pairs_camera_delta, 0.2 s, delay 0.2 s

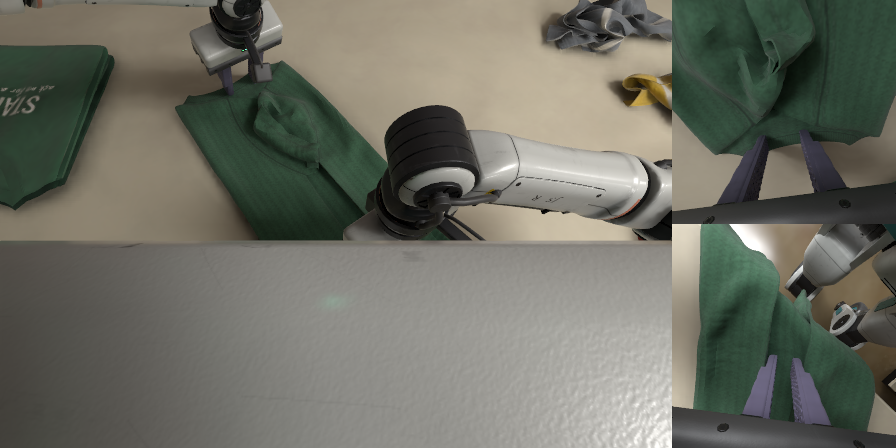R 73 57 485, 1 42 91, -82 53 -24, 20. L -184 -277 631, -25 4 97, -82 52 -24, 44. Base. Head 0 66. Camera 1300, 0 -41 -91

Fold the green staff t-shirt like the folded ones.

R: position x=-23 y=+10 z=-1 rotation rx=-0.3 ry=+2.8 rz=+7.3 | L: position x=+31 y=-18 z=+12 rotation rx=-0.3 ry=+3.2 rz=+7.2 grip=+1 | base forward=+0 left=+0 turn_left=+0.0
